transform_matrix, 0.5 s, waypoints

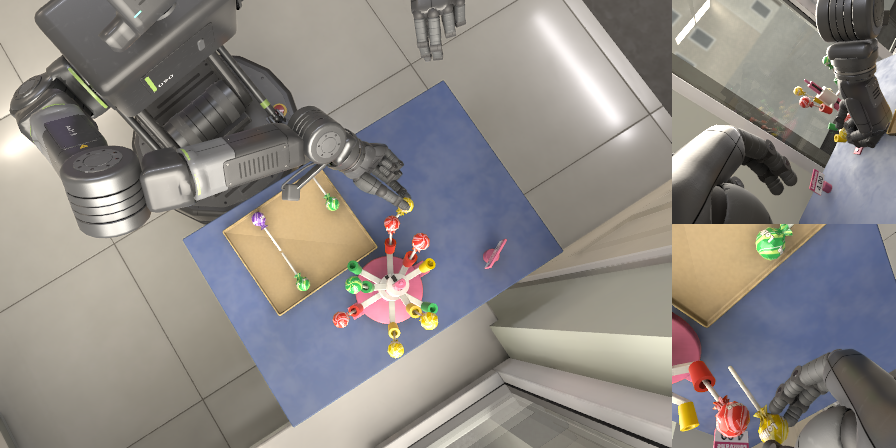R 589 125 931, 93 21 -29, -35 31 -88, 20, tips 15 30 124, 24 66 125, 6 64 125, -10 43 56, -22 41 51. L 445 308 1061, 48 -9 -87, -62 66 -41, 33, tips 15 -23 124, 24 -71 126, 6 -71 125, -10 -40 66, -21 -39 60. Camera 667 -87 1899, -13 10 -99, 67 74 -1
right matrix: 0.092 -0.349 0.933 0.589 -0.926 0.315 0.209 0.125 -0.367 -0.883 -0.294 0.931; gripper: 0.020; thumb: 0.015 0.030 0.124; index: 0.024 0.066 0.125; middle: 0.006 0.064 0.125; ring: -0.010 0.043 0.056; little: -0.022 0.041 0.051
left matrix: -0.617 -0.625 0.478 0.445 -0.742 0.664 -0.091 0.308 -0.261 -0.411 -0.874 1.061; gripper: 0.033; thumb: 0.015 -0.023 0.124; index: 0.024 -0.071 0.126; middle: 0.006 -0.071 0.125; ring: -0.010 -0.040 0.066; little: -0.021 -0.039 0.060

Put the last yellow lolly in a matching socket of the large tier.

right matrix: -0.156 -0.127 0.979 0.683 -0.834 0.548 -0.062 0.138 -0.529 -0.827 -0.192 0.969; gripper: 0.005; thumb: 0.015 0.045 0.119; index: 0.023 0.057 0.122; middle: 0.006 0.056 0.122; ring: -0.010 0.043 0.055; little: -0.021 0.041 0.051
left matrix: -0.617 -0.624 0.478 0.446 -0.742 0.664 -0.091 0.308 -0.260 -0.412 -0.873 1.061; thumb: 0.015 -0.022 0.124; ring: -0.010 -0.041 0.065; little: -0.021 -0.039 0.059
